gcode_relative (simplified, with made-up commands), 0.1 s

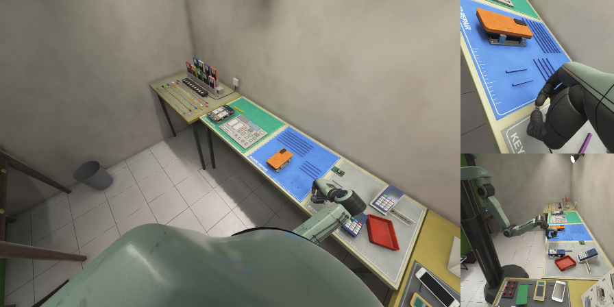R 614 -73 49, 0 0 -100, 91 43 0, 2, tips 22 41 129, 25 69 131, 8 54 76, -13 52 67. Base. Head 40 52. Camera 88 49 805, 47 40 -78, 64 -76 0

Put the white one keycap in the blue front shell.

G91 G1 X0.2 Y-15.4 Z1.8 A0.0 B-0.1 C4.3 S0.0
